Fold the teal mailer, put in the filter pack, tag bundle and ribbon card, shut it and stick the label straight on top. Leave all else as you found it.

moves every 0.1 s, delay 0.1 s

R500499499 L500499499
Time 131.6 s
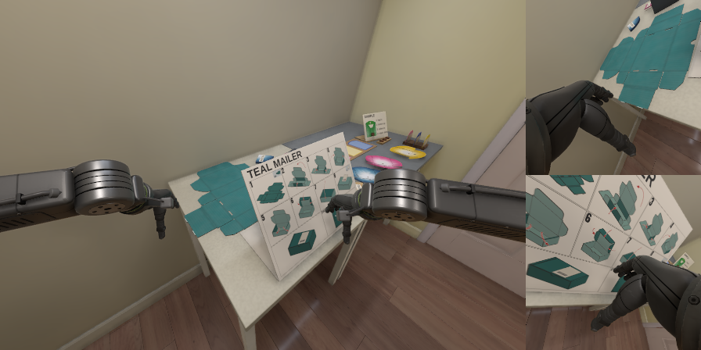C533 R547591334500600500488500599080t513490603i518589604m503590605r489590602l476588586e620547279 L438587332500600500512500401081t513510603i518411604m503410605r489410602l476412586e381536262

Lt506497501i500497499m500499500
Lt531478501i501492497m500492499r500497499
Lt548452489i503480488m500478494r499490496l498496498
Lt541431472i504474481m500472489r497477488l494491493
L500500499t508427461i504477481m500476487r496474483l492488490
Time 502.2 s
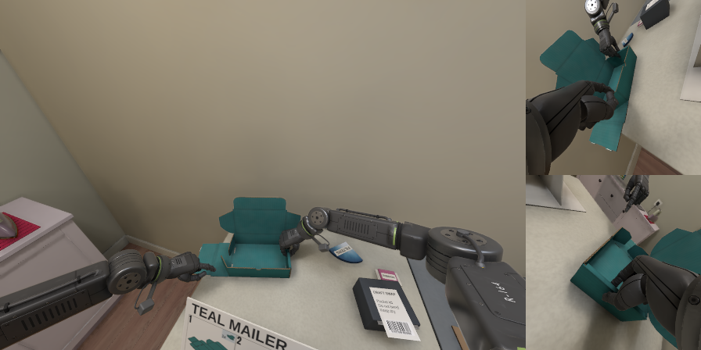C533 R521651349499600499400498497000t514529604i514544605m505537553r492535547l482535543e594581304 L448640322510599509422513439000t527435579i524408602m504466554r491469549l481468546e377579252

hold
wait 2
R501499499
R502499499 L501499499
hold
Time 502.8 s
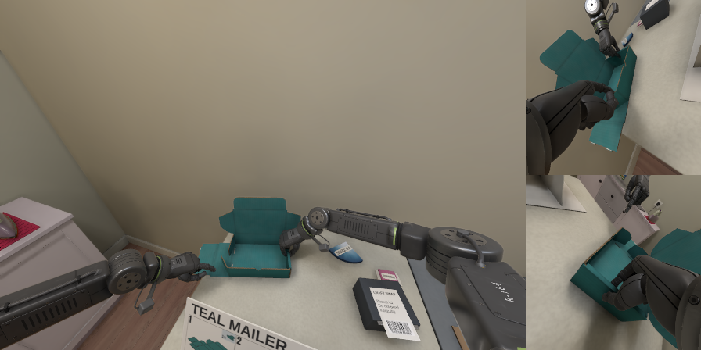C533 R521651349499600499400499496000t514529604i514544605m505537553r492535547l482535543e594581304 L448640322510599508422513439000t527435579i524408602m504466554r491469549l481468546e377579252

hold
hold
R500499499501497500500
R500499499501493500500
R499499500501490500500
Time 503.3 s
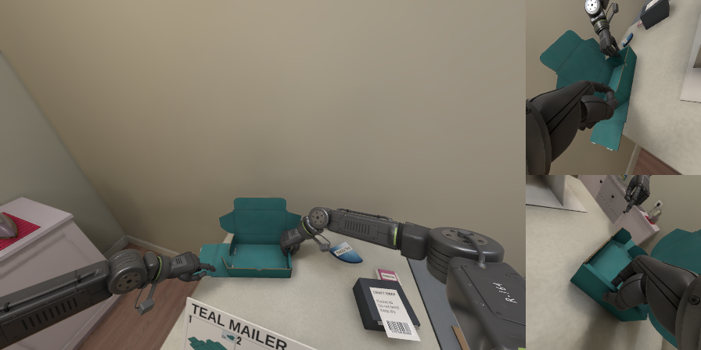C533 R521651349499600500400499495000t514529604i514544605m505537553r492535547l482535543e594581304 L448640322510599508422513439000t527435579i524408602m504466554r491469549l481468546e377579252

R499500500500489500500
R499499500500489500500
R499499499500490500500e491500506
R500499499500493500500
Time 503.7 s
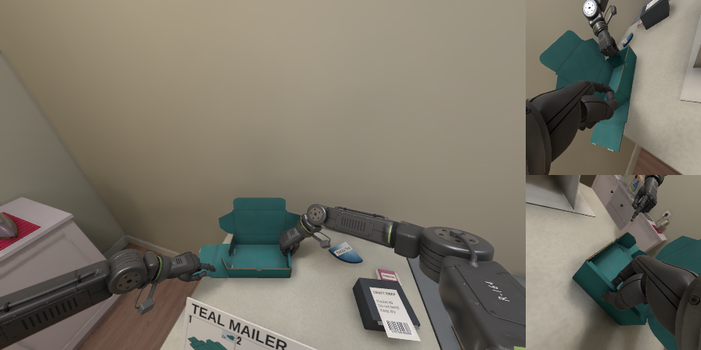C533 R521651349499600500402498482000t516529604i514544605m505537553r492535547l482535543e592582305 L448640322510599508422513439000t527435579i524408602m504466554r491469549l481468546e377579252

R500499499
Rt500533482i507468478r499501500
hold
hold
R501499504500502500500
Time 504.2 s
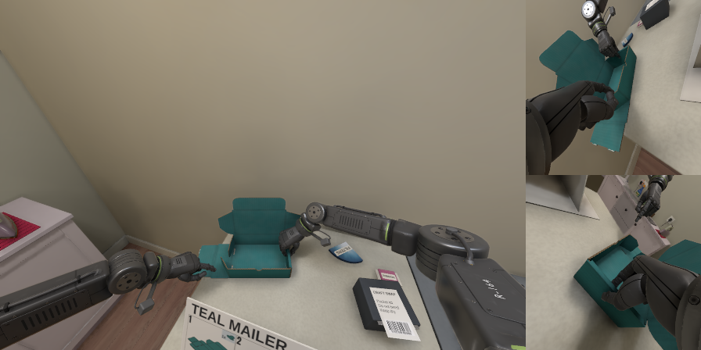C533 R521651349499600499402498478000t516529604i514544605m505537553r491536547l482535543e590582306 L448640321510599508422513439000t527435579i524408602m504466554r491469549l481468546e377579252

R503500509500504500500
R504500513500505500500
R504500514500506500500
R504499514500506500500
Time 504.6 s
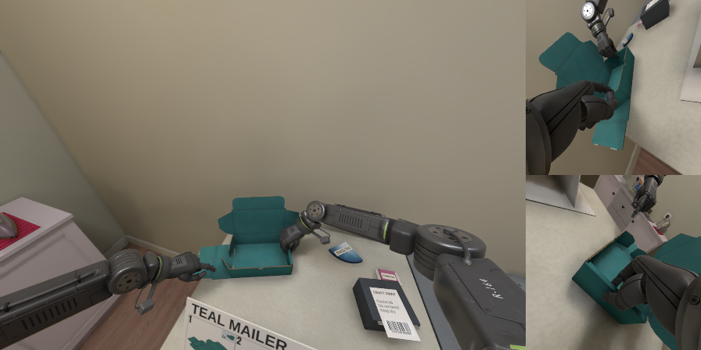C533 R521651352498600499402498482000t514529604i514544605m505537553r491536547l482535543e590582306 L448640322510599508422513439000t527435579i524408602m504466554r491469549l481468546e377579252

R504499514501506500500
R503499509
hold
hold
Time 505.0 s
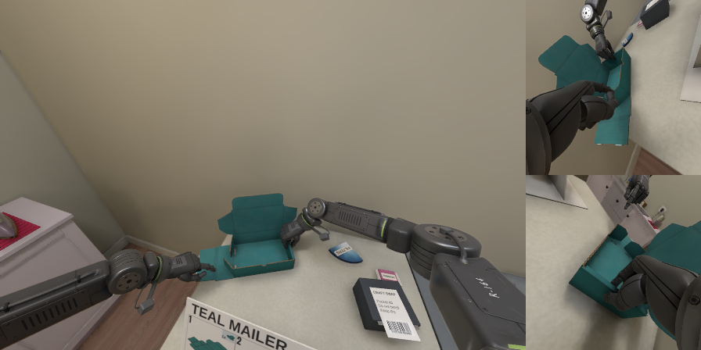C533 R522651357498600500401498488000t512529604i514544605m505537553r491536547l482535543e588582307 L449640321510599508422513439000t527435579i524408602m504466554r491469549l481468546e377579252

hold
Rt502525489i505474485
Rt501509497i502490496
Rt500499500i500501500
Rt500499500
Rt500499500i499502500
